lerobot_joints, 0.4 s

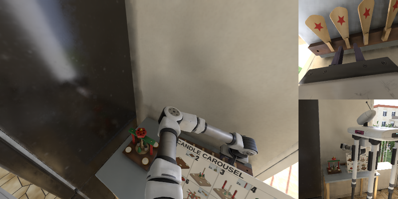R joints -13 89 106 101 108 72 -81, 693 -306 825, 23 -5 -97, 19 98 0, 32. Torso joints 677. Base. Camera 253 29 1484, 77 27 -58, 33 -94 0
{"j1.pos": -13.4, "j2.pos": 88.5, "j3.pos": 105.6, "j4.pos": 101.0, "j5.pos": 108.4, "j6.pos": 72.5, "j7.pos": -81.3, "grip.pos": 29, "t1.pos": 676.7, "forward.pos": 0.0, "left.pos": 0.0, "turn_left.pos": 0.0}

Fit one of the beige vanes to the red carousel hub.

{"j1.pos": -12.9, "j2.pos": 86.9, "j3.pos": 107.2, "j4.pos": 100.2, "j5.pos": 110.2, "j6.pos": 71.2, "j7.pos": -81.8, "grip.pos": 29, "t1.pos": 676.7, "forward.pos": -0.2, "left.pos": 0.0, "turn_left.pos": 0.0}
